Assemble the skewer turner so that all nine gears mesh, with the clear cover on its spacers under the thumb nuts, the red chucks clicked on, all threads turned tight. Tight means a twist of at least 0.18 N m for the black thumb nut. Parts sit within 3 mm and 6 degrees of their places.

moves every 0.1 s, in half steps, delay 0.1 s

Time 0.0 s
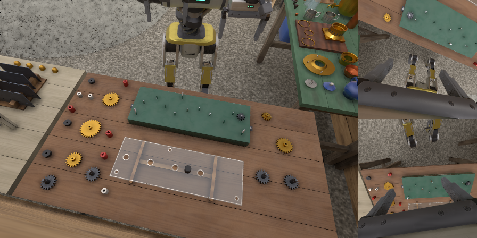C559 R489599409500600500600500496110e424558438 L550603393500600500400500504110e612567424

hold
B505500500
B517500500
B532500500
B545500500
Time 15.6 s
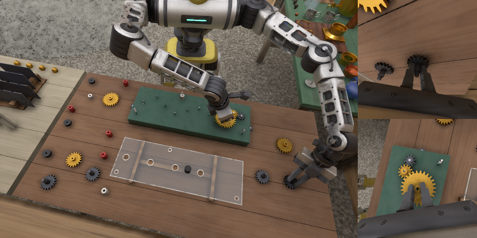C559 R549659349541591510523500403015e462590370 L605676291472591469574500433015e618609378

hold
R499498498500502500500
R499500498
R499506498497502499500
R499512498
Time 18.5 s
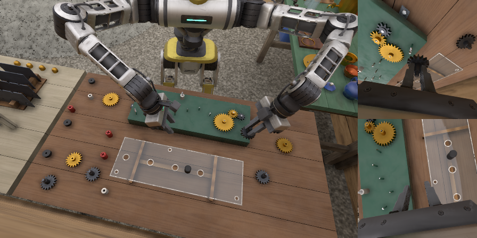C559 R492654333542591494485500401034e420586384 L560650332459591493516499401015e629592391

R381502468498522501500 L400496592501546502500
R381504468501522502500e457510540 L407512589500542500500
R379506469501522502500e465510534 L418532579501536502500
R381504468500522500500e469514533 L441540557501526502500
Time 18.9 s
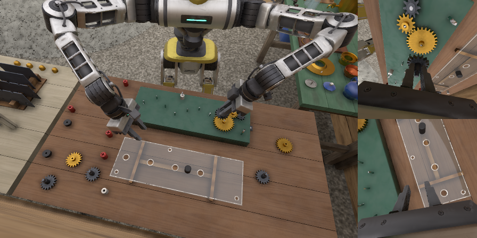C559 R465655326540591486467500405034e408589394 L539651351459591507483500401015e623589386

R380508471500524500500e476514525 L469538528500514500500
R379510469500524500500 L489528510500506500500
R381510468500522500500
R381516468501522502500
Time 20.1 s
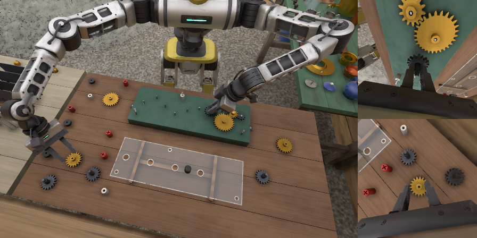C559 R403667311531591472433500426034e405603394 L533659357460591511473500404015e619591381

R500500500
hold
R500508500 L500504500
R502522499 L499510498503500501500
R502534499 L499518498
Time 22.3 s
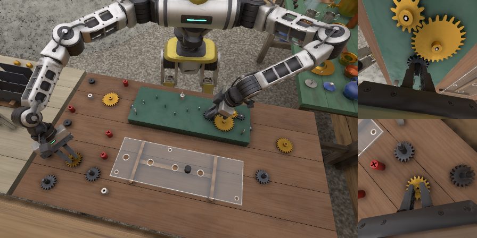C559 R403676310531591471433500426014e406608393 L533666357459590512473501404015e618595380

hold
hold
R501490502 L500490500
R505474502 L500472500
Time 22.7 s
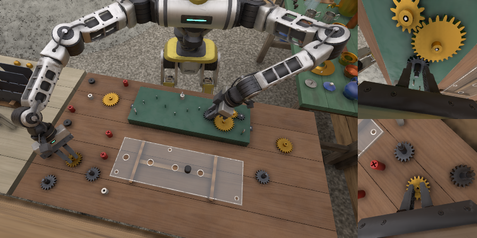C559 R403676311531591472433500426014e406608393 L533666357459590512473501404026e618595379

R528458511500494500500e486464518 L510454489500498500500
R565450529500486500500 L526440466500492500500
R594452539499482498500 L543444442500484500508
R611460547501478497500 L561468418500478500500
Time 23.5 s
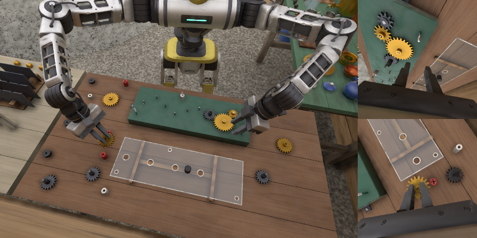C559 R439660326537591480453500412014e399595404 L553652330457590502498501400034e622592384

R623484554501476497500e512480488 L574520400497472499500
R622484552501474497500 L574526400499472498500
R622486552500474500500 L572532404499474498500
R622490552500476500500 L564540412498476501500
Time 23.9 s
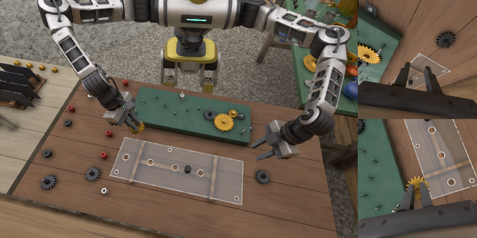C559 R466657338540591488471500404014e401590402 L570657308458591493519501402034e619596380

R621492553501476497500e544476457 L550542432498482501500
R621492553501474497500 L528538460499488498500
R621494553500474500500 L511526481
R622498555500476500500 L504512494
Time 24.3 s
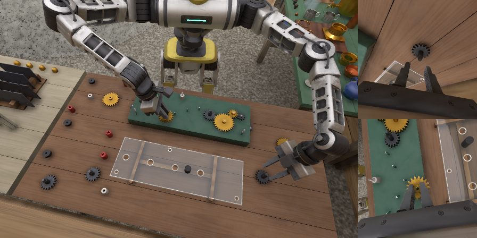C559 R493655350542591496490500401014e411585392 L579665296460591488530501405034e611604374

R618500552499476498500e580482449
R607504549501478497500e582486454
R587508538502482499500
R558512523500488500500
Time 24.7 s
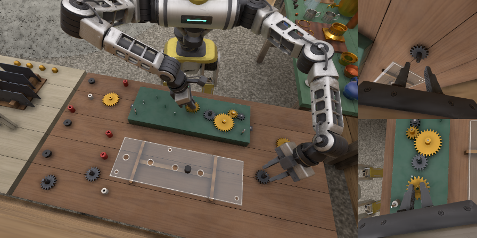C559 R518656361542590504507501400014e428581381 L579666296460591488530501405034e610605373

R529512510
R509506505
hold
hold
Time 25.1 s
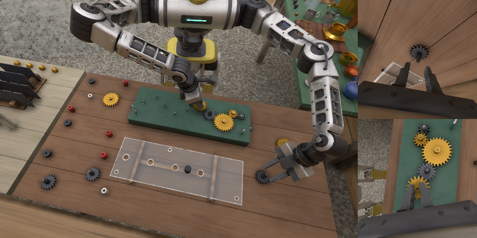C559 R524658364542590505511500401014e436582377 L579666296460591488530500405034e610605373

hold
R500500500500498500500 L498516501
R498502501498498501500 L498532501498500501500
R498508501 L500538500
R501512502 L501536502
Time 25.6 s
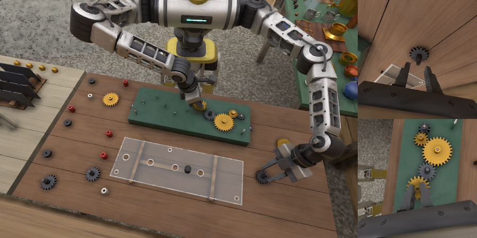C559 R524659364542591505512500401014e436582377 L579669296460591487530500405034e610606373

R501520502 L500526500
R500526500 L500518500
R499526498
R500520500 L500502500500500500466
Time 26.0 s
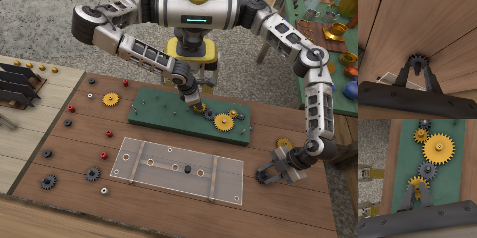C559 R524663364542591505512500401015e437583376 L579675296459590487530500405034e609610373

R500510500
hold
hold
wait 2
R500500500500500500512
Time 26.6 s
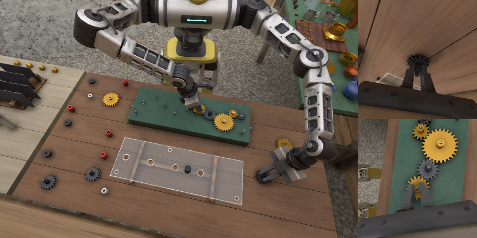C559 R524666364542591505512500401014e437585375 L579676296459590487530500405015e609610373

hold
hold
hold
R497490499 L498490501
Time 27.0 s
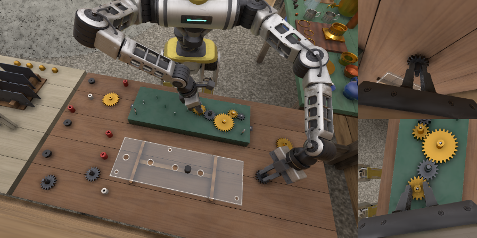C559 R524666364542591504512500401026e437585375 L579676296459590487530500405015e609610373

R496474497500502500500 L497474504
R478460477500510500500 L482456518500502500500
R446456446499526498500 L454444544500506500500
R421464422500538496508 L429446565500512500500e538450528
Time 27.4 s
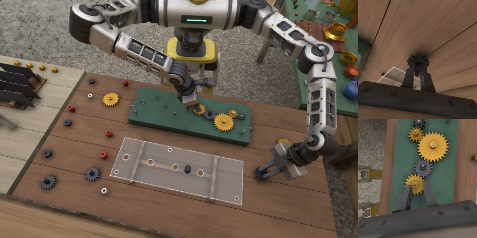C559 R520659360542591502505499400026e435583377 L576669299459591488529500404015e612606374

R409476411500542496500 L415456578500514500500e526450523
R406486405501544497500 L412468584501514502500
R403490404499546498500 L411474587503516501500
R402494405498546496500e467502524 L411478587502516499500
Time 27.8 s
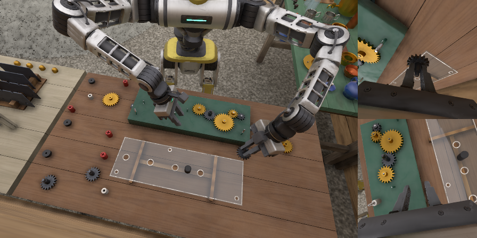C559 R500655340543589488473500404034e421583385 L557660316458590491519499402015e618596380

R402498405498544496500 L406482587500516500500
R401500403497544499500 L408484586501516502500
R402506405497546499500 L410488585501514502500
R402508405496546497500 L408492586500514500500
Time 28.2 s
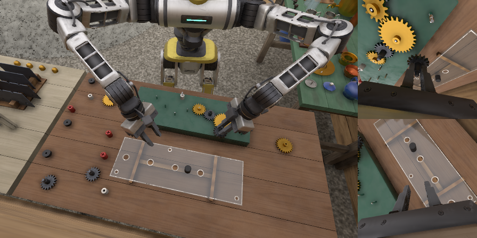C559 R478654318538588472441500419034e415585389 L537656335458591497508500400015e617591380

R400510406496546497500 L409494588502516499500e454472478
R402514405497546499500 L413498583503516501500e447472477
R402518407497546499500 L420506578501514502500e445480477
R407526411496542500500 L436510561500510500500
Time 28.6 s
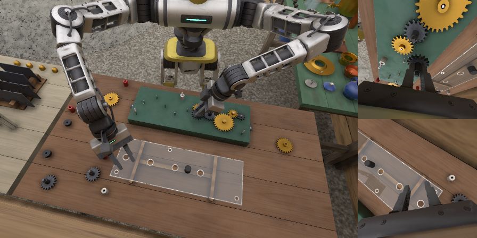C559 R456657298528587459417501444034e416589386 L517656354458591502496500400015e607585375

R415534419496538500500 L460514537500506500500
R437536437497530499500 L482512518
R468534464497518499500 L494506507
R488524484
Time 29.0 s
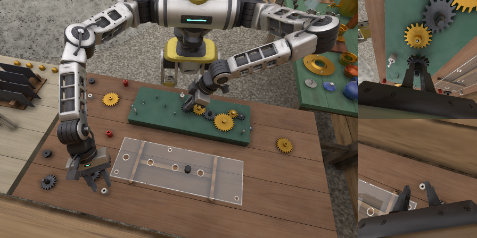C559 R439664282517586452405501468034e423599379 L509659361458591503492500400015e599583372

R497510495
hold
hold
hold
hold
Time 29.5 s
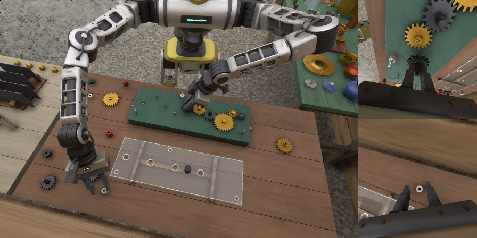C559 R438666281517586451405500469034e425602378 L509659362458591503492500400015e599584372

R499516503501502502500 L501500502
R499532503 L503502501500502500500
R501540502 L502508499
R500538500 L500514500
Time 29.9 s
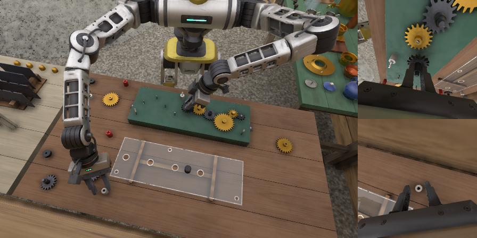C559 R438671281515586451405500470034e425603378 L510659362458591504491500400015e599584372

R500528500 L501520502
R500516500 L501522502
R500506500 L500522500
R500502500500500500466 L500520500
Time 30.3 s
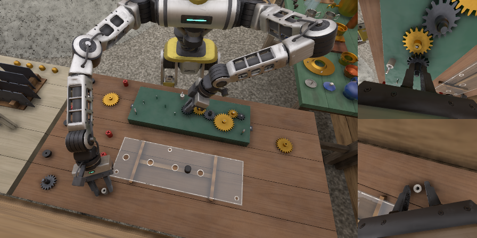C559 R438676281515586451405500470034e426607377 L510664362458591504491500400015e599586371

L500512500
hold
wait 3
L500502500500500500511
hold
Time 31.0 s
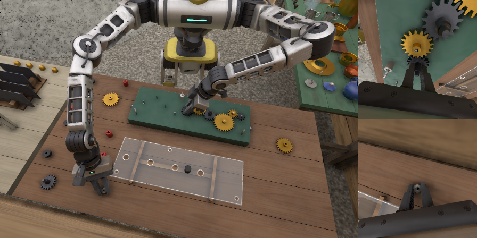C559 R438676281515586451405500470016e426607377 L510666362458591504491500400015e598587370

hold
hold
R501492502 L500490500
R504476503 L500472500
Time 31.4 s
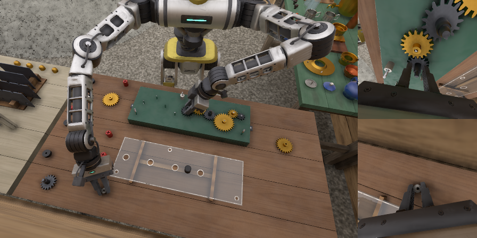C559 R438676281515586451405500470016e426607377 L510666362458591504491500400026e598587370

R527460509500494500500 L515454495
R565450525500482500500 L546442485
R593452538500474500500e493444508 L577448472500498500508
R605462543500472500500e498450510 L601468465
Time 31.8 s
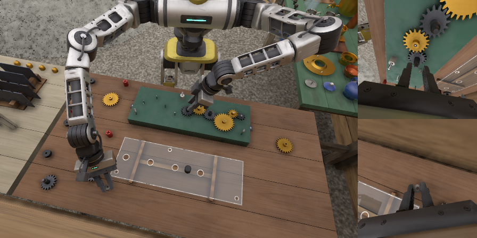C559 R445668284519586452407500464016e423600379 L514657360458591504491500400026e604584374

R612470544500470500500e506462504 L614486461
R615476545502468499500 L619494457
R615478547502468499500 L619500457500498500500
R614482548500468500500 L618504459e556524553
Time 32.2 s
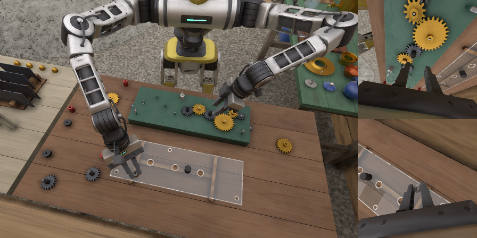C559 R469661294529586457417500444016e425591380 L539652352458591503492500400034e623588386

R615482547500468500500 L618506459e541518545
R615484547502468499500 L617508458e535518541
R614486550502468499500 L617512458499498498500e526520532
R614486548499468498500 L618516459e521520525
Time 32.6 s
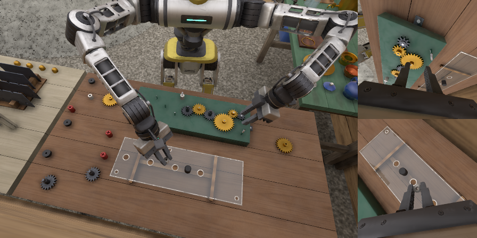C559 R495657305538586466434500425016e431587377 L565653342457590503493500400034e633593396

R615488547499468498500 L618518459500498500500e512514516
R614490548500468500500 L615524458
R614492548500468500500 L609530459
R614490548502468499500 L599538466
